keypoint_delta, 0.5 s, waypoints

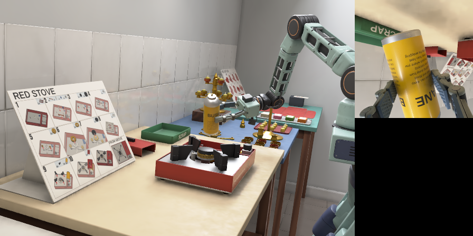R 184 283 1581, -92 26 -28, 36 36 -86, 65. Base. Camera 1236, 2 19 98, 100 -8 0

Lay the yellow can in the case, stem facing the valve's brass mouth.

R474434433521558467549594553 B500500500
